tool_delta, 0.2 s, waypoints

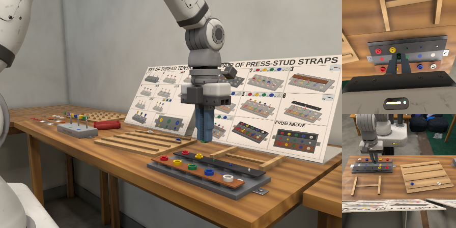R 76 134 614, 0 100 0, 68 0 -73, 10. Camera 212, 0 13 99, 100 2 0

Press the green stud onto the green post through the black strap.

R502521507499500500490
